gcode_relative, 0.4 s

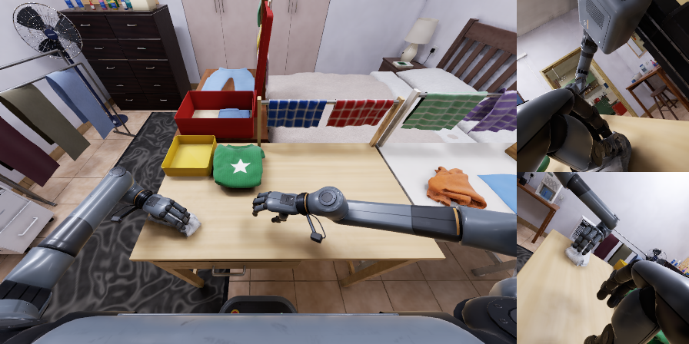R 397 -25 851, 10 35 -93, 29 88 36, 49, tips 16 14 123, 27 80 125, 6 80 125, -16 80 121. L 378 265 818, -23 -62 -75, 26 71 -66, 0, tips 16 -44 121, 25 -59 125, 6 -59 125, -13 -52 121. Base. Head 0 50. Camera 128 0 1399, 64 0 -77, 0 -100 0

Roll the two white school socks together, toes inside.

T1 G91 G1 X0.0 Y0.0 Z0.0 A0.0 B0.0 C0.0 S49.7
T2 G91 G1 X1.1 Y3.5 Z0.0 A13.2 B-3.4 C-1.2 S7.7
T2 M100 (thumb) -1.9 24.5 8.7
T2 M100 (index) 1.0 -15.1 5.5
T2 M100 (middle) 0.0 -7.4 3.0
T2 M100 (ring) -1.0 -7.0 0.0
